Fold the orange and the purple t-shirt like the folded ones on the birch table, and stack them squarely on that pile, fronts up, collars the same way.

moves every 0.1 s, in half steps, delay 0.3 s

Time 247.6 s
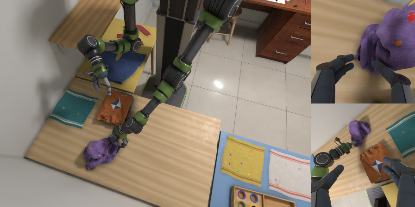C566 R430689359498587450425532558091t500445645i512554647m488554647e461696453 L443756298476589462405487529042t500530646i512471646m488471647e527674373

R502510501 L501508502e497506497
R502508501 L501506502e498506499
R502508501 L503506503e499506498
R502506501 L503506503e499506498
R502506501 L503506503e499504498
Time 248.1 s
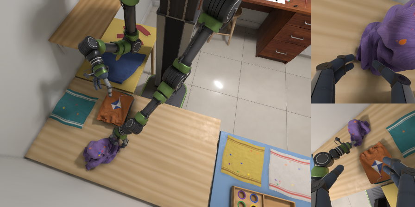C566 R430692359498587450425532558091t500445645i512554647m488554647e461699453 L443758298476589462405487529042t500530646i512471646m488471647e527676373

R502506501 L502504501e497504497
L502504501e497504497
R501504502 L502504501e497502497
R501504502 Le497502497
L502502501
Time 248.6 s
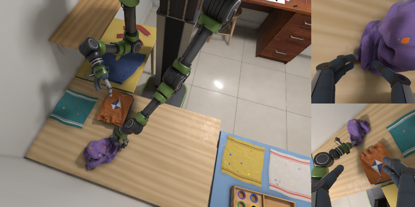C566 R430693359498587450425532558091t500445645i512554647m488554647e461700453 L443760298476589462405487529042t500530646i512471646m488471647e527678373

R502502501
R502502501 L502502501
hold
hold
hold
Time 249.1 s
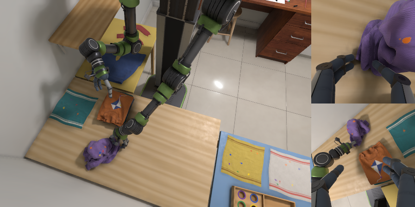C566 R430694359498587450425532558091t500445645i512554647m488554647e461701453 L443761298476589462405487529042t500530646i512471646m488471647e527679373

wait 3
L501498502t500494500i500504501m500506500
hold
L498500501t500494500i500505500m500506500
Lt500494500i500506500m500506500
L498500501t500494500i500506500m500506500e494496494
Lt500494500i500506500m500506500
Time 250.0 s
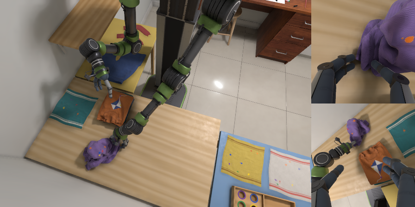C566 R430694359498587450425532558091t500445645i512554647m488554647e461701453 L443761298476589462405487529035t500526646i512474647m488475647e526678373

L500500500t500494500i500506500m500506500
L500500500t500494500i500506500m500506500
Lt500494500i500506500m500506500
Lt500494500i500506500m500506500
Lt500494500i500506500m500506500
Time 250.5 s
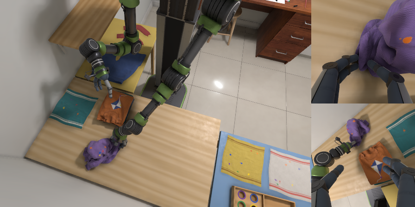C566 R430694359498587450425532558091t500445645i512554647m488554647e461702453 L442762298476589462405487529019t500518646i512482647m488483647e525678372

Lt500494500i500506500m500506500
Lt500494499i500506499m500506499
Lt500493499i500506499m500506499
Lt500493499i500506499m500506499
Lt500498499i500506499m500506499
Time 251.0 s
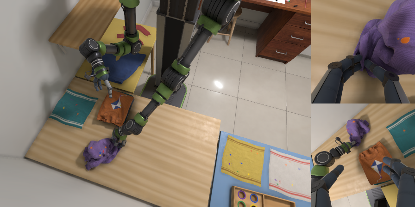C566 R430694359498587450425532558091t500445645i512554647m488554647e461702453 L442762298476589462405487529002t500510646i512490647m488491647e525677372

Li500507499m500507499
Lt500495498i500503498m500504498
Lt500486495i500508496m500508496
Lt500478489i500514492m500514492
Lt500474485i500519490m500519489
hold
